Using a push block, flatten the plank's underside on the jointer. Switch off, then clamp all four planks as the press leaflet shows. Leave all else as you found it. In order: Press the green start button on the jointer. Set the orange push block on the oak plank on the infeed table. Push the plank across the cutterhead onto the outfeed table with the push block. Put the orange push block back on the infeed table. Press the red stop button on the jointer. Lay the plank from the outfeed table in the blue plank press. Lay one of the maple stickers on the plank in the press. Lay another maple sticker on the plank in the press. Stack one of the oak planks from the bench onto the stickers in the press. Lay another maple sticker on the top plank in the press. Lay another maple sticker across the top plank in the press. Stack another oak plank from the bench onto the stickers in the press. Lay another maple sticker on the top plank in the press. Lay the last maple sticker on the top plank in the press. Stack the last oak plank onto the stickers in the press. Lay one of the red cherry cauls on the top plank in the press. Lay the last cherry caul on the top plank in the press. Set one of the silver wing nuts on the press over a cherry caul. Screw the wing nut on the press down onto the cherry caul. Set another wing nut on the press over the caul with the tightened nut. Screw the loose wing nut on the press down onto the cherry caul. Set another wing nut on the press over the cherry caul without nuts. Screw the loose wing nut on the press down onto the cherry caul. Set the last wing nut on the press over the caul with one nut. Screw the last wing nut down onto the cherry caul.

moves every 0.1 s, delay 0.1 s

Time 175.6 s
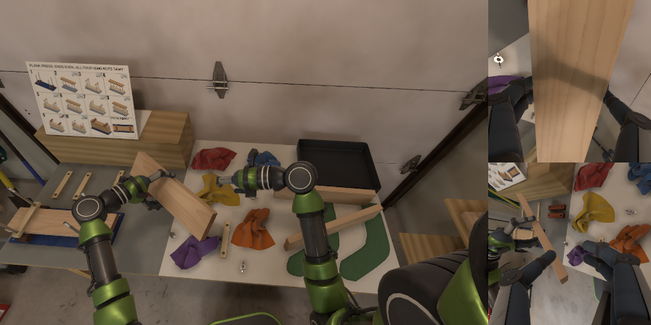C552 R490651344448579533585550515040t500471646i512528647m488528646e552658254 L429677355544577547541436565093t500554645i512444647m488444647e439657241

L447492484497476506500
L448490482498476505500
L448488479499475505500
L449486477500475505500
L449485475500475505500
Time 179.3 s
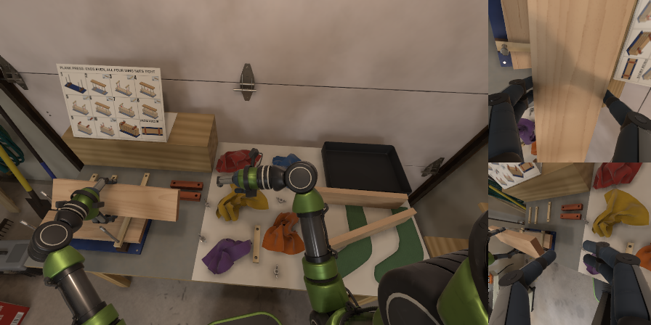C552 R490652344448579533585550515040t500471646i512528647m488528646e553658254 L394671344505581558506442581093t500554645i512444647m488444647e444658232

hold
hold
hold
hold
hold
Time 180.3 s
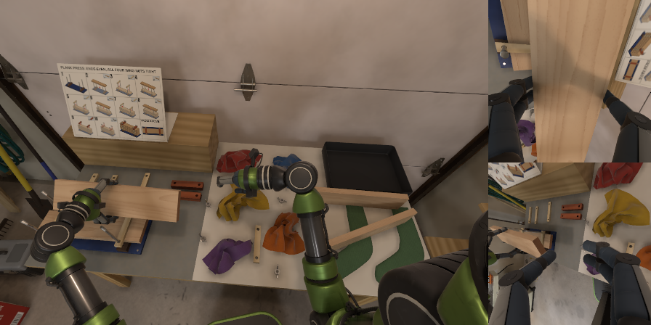C552 R490651344448579533585550515040t500471646i512528647m488528646e552658254 L394673344505581558507442581093t500554645i512444647m488444647e444658232

hold
L480500498503500500500
L459501498505499500500
L441503498507499500500
L435503498507498500500
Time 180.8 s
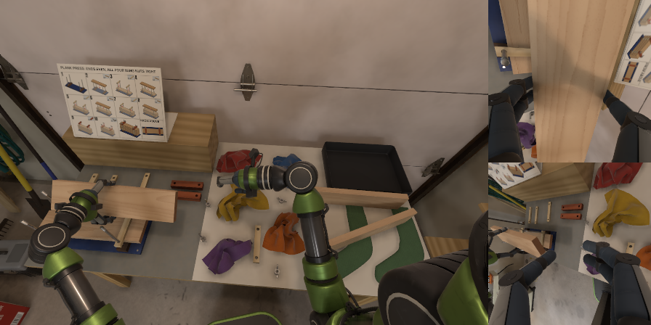C552 R490651344448579533585550515040t500471646i512528647m488528646e552658254 L386674344505579561506439579093t500554645i512444647m488444647e440658236

L433503497507498500500
L434503497507498501500
L439507496507499501500
L446512496506499501500
L463522497504499500500
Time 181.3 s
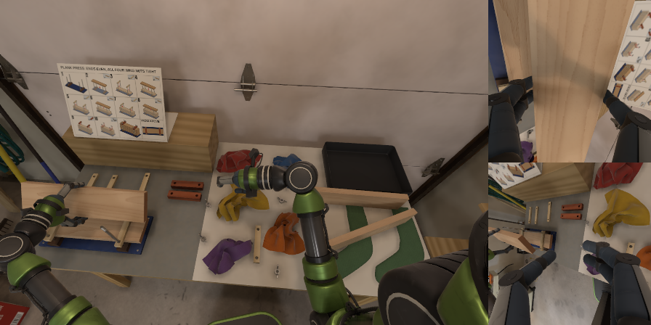C552 R490651344448579533585550515040t500471646i512528647m488528646e552658254 L361677344503573568505432573093t500554645i512444647m488444647e427656244

L480530498
L494536498501499500500
L500538498
L502539498
L502537498
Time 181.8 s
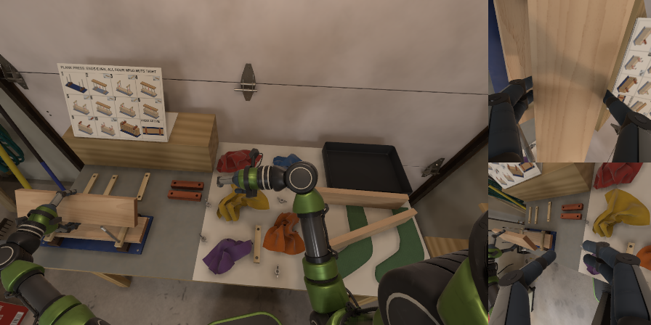C552 R490651344448579533585550515040t500471646i512528647m488528646e552658254 L354691344503571570505430571093t500554645i512444647m488444647e424655245

L502526498
hold
L501503499
hold
hold
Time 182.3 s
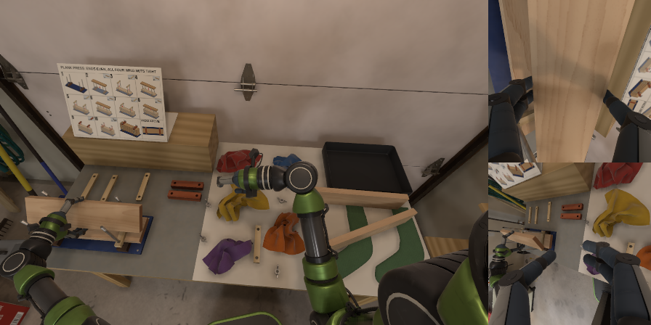C552 R490651344448579533585550515040t500471646i512528647m488528646e553658254 L354700344503571570504430571093t500554645i512444647m488444647e423654246

hold
hold
hold
hold
L502496499
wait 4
L501505499494500501500
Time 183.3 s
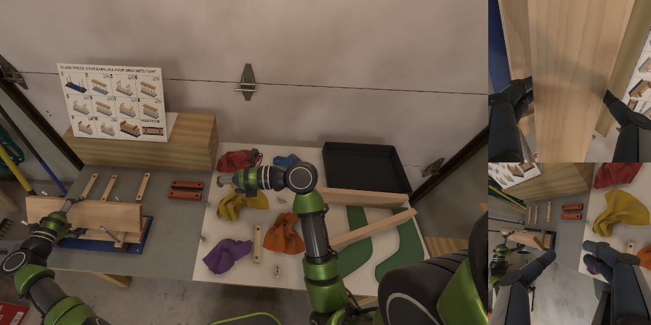C552 R490651344448579533585550515040t500471646i512528647m488528646e552658254 L354700344503571570504430571093t500554645i512444647m488444647e423654246

L501513500487500501500
L502519501481500502500
L502521501478500502500
L502521501478500502500
L501520501478500502500
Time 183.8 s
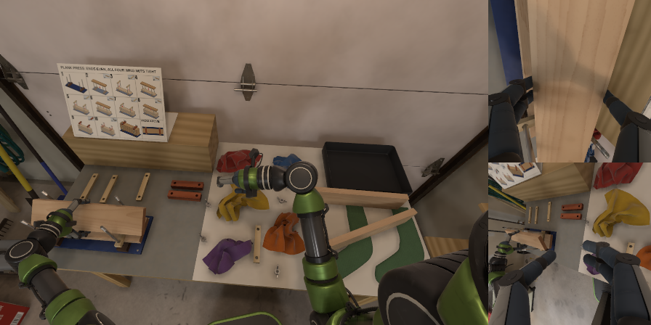C552 R490651344448579533585550515040t500471646i512528647m488528646e552658254 L354709344501587549506451587093t500554645i512444647m488444647e421653249

L501519501478500502500
L501519501478500502500
L501517501478500502500
L502518501479500502500
L501517501484499501500
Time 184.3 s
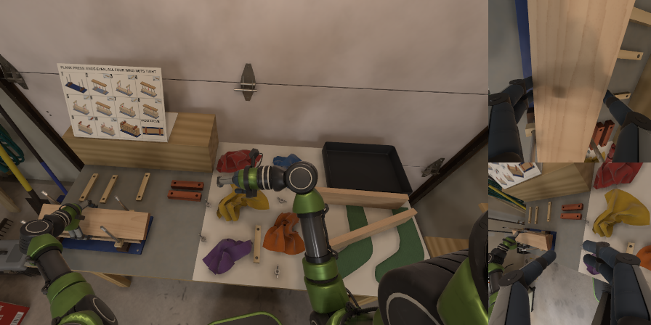C552 R490651344448579533585550515040t500471646i512528647m488528646e552658254 L354718344499598521507479597093t500554645i512444647m488444647e417650257

L501516500490499501500
L501512498
hold
hold
hold
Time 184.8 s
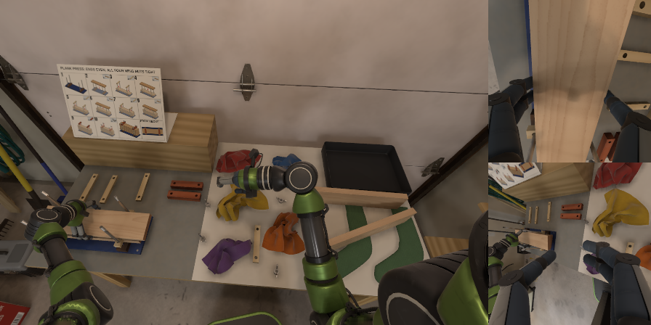C552 R490652344448579533585550515040t500471646i512528647m488528646e551658255 L353720345497599513507487599093t500555645i512445646m488445647e413648262

L502508497m500531498
L502507497
Lt500470498i500525500m500524500
Lt500490501i500508501m500508501
Lt500501500i500499500m500499500
Lt500502500i500498500m500498500
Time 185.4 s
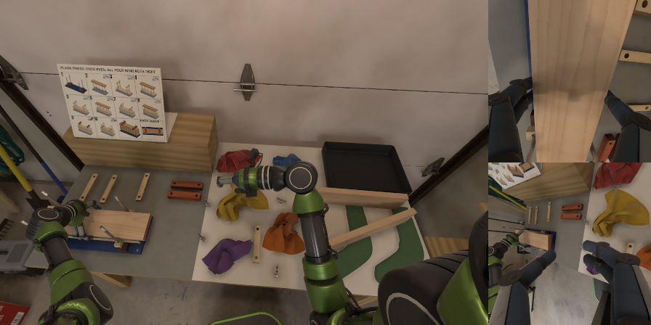C552 R490651344448579533585550515040t500471646i512528647m488528646e552658255 L353721345497599513507487599095t500557645i512445646m488445646e414648261

Lt500502500i500497500m500497500
Lt500502500i500496500m500496500
Lt500507500i500493500m500492500
Lm500495500
hold
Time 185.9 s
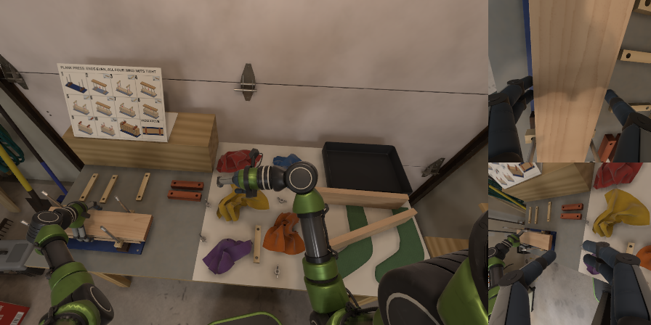C552 R490651344448579533585550515040t500471646i512528647m488528646e552658254 L354722345498599515506485599110t500564645i512438647m488437646e414649260

Lt500500501
hold
L501498499
L501495499t500499500
L501483499
L501469499
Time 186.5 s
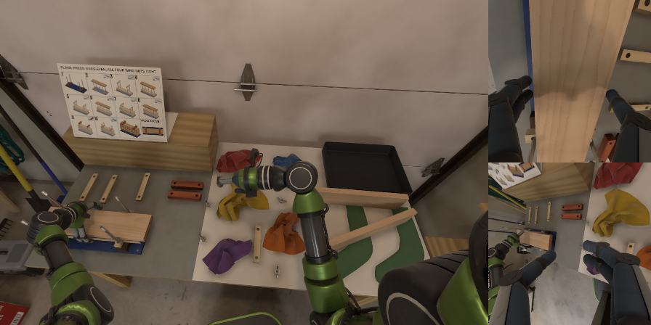C552 R490651344448579533585550515040t500471646i512528647m488528646e552658254 L354720344498599515506485599112t500565646i512436646m488436646e415649260

L501452499
L501441499
L501434500
L501431499
L501430499
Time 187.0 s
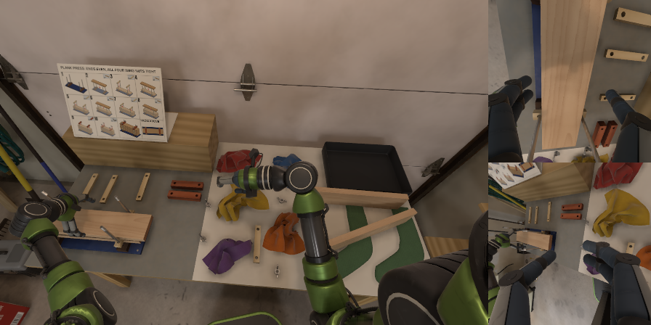C552 R490651344448579533585550515040t500471646i512528647m488528646e552658254 L354699345498599516506485599112t500565646i512436646m488436646e416650259

L501433499
L501451499
L501472499
hold
hold
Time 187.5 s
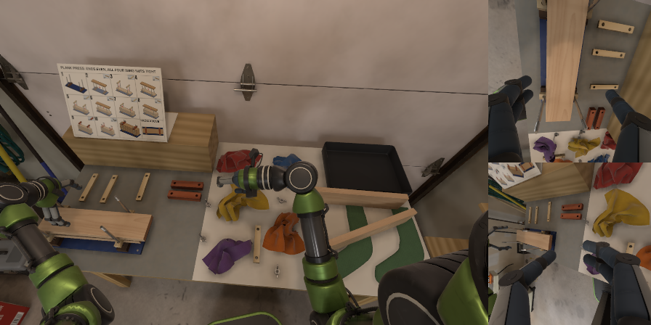C552 R490651344448579533585550515040t500471646i512528647m488528646e552658254 L354681345498599515506485599112t500565646i512436646m488436646e414649260

L501498499
hold
L501502499
L501519500497501500500
L500539501494501499500
L500554501492501499500
